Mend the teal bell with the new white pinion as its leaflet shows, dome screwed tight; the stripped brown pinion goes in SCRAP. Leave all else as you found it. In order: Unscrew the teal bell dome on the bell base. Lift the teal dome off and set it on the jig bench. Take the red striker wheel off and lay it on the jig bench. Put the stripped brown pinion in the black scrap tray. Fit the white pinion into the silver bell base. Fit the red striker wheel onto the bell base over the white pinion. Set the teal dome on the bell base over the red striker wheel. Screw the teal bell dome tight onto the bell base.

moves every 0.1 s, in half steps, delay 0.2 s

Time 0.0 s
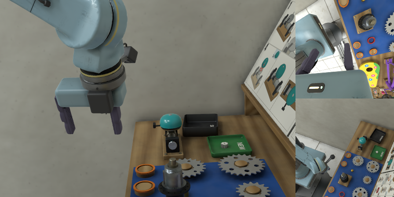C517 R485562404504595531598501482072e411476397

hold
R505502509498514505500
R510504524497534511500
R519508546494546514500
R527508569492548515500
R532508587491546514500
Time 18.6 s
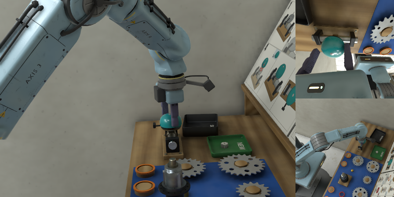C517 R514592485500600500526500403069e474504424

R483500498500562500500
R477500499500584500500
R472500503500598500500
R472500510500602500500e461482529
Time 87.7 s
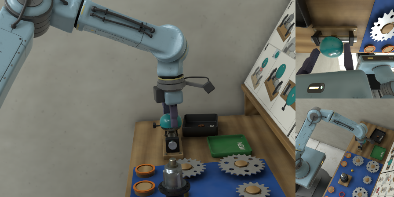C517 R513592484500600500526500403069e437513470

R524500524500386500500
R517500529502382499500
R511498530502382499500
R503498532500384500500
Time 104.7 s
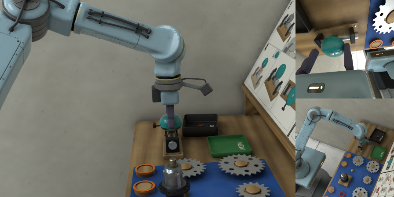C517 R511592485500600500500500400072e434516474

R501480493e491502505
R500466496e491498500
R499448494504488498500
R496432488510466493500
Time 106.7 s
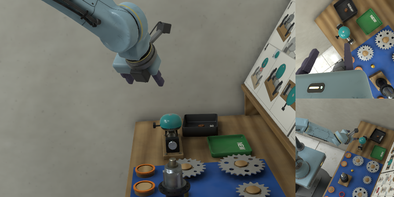C517 R506562476532574558587500451072e424481423

hold
hold
hold
hold
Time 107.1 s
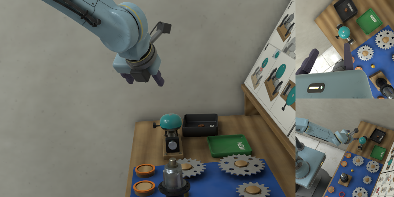C517 R506562476532574558587501451072e424481423

hold
hold
hold
hold
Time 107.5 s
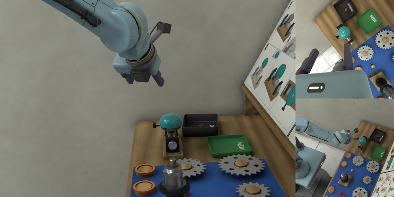C517 R506562476532574558587501451072e424481423

done
